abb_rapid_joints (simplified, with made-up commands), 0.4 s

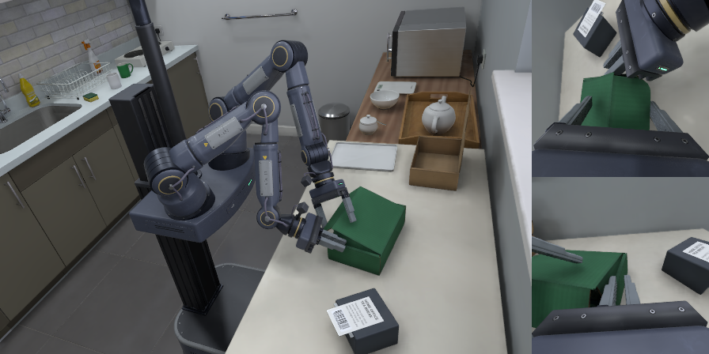R joints -41 82 -46 120 6 -66 33, 550 -138 89, 92 8 -39, 8 -100 -1, 14. L joints -17 57 -1 104 -34 -11 -61, 524 -56 101, 43 -52 -74, -81 15 -57, 100. Torso joints 580. Base. Camera 764 -940 899, -38 74 -55, 92 37 -14
T_ROB_R: MoveAbsJ [-41.4,82.2,-46.5,119.7,6.1,-66.2,32.5], v10, fine, tool0;
T_ROB_R: g_MoveTo 13.6;
T_ROB_L: MoveAbsJ [-17.5,56.7,-0.8,104.2,-34.2,-11.4,-60.9], v10, fine, tool0;
T_ROB_L: g_MoveTo 100.3;
Set_torso [579.7];
Set_base [0.0,0.0,0.0];

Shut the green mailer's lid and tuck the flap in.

T_ROB_R: MoveAbsJ [-41.2,82.5,-46.3,119.3,5.2,-64.4,32.3], v20, fine, tool0;
T_ROB_R: g_MoveTo 13.9;
T_ROB_L: MoveAbsJ [-11.1,55.7,8.5,98.2,-38.1,0.0,-60.1], v100, fine, tool0;
T_ROB_L: g_MoveTo 99.8;
Set_torso [578.8];
Set_base [0.1,0.1,0.0];
